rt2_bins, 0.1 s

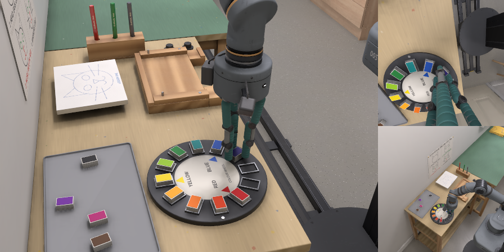R 452 22 771, 1 0 -100, -87 -49 -1, 24. Camera 690 660 1321, -18 -79 -59, -98 22 0

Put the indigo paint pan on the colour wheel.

0 128 128 128 128 128 128 186
